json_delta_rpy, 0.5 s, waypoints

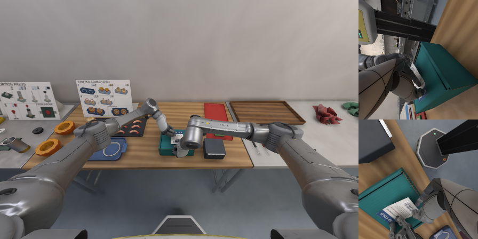R 526 14 1014, 75 42 -50, -56 1 -83, 3, tips 16 36 134, 17 64 136, 7 47 80, -11 43 72. L 619 36 998, 13 -67 -73, 99 16 3, 0, tips 17 -40 134, 17 -65 136, 7 -47 80, -11 -44 72. Base. Head 0 46. Camera 137 0 1624, 69 0 -72, 0 -100 0

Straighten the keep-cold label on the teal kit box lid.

{"right": {"position": {"x": -24.1, "y": 0.4, "z": 1.6}, "rotation": {"roll": 0.0, "pitch": 0.0, "yaw": -0.1}, "grip": 0.04, "thumb": {"thumb_x": 0.3, "thumb_y": 0.1, "thumb_z": 0.0}, "index": {"index_x": -0.3, "index_y": 0.2, "index_z": 0.0}, "middle": {"middle_x": -0.4, "middle_y": 0.0, "middle_z": -0.8}, "ring": {"ring_x": 0.0, "ring_y": 0.0, "ring_z": 0.1}}, "left": {"position": {"x": -0.4, "y": 0.6, "z": -8.9}, "rotation": {"roll": 0.6, "pitch": 0.5, "yaw": 0.2}, "grip": 0.07, "thumb": {"thumb_x": -1.3, "thumb_y": 6.8, "thumb_z": 2.0}, "index": {"index_x": 0.0, "index_y": -2.0, "index_z": 1.0}, "middle": {"middle_x": -0.1, "middle_y": 1.6, "middle_z": -1.2}, "ring": {"ring_x": 0.0, "ring_y": 0.3, "ring_z": -0.1}}, "base": {"forward": -0.7, "left": 0.5, "turn_left": 0.0}, "head": {"pan": -0.1, "tilt": 0.0}}
